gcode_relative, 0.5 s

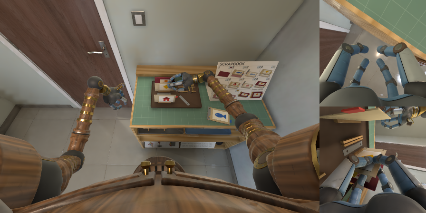R 729 -96 92, 4 94 -35, 71 22 67, 5, tips 0 -12 178, 12 -1 178, -1 12 178, -13 1 178. L 612 281 34, 14 -25 -96, -29 -94 20, 40, tips 0 30 179, 30 0 179, 0 -29 179, -30 0 179. Base. Camera 103 -2 849, 50 -1 -87, -3 -100 0

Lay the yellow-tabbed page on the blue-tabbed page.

T1 G91 G1 X0.2 Y-0.2 Z16.3 A0.0 B0.0 C0.0 S0.0
T1 M100 (thumb) 0.0 5.6 -4.1
T1 M100 (index) -6.8 0.2 -6.5
T1 M100 (middle) -0.2 -7.2 -7.1
T1 M100 (ring) 7.0 -0.5 -7.2
T2 G91 G1 X0.0 Y0.0 Z0.0 A0.0 B0.0 C0.0 S40.5
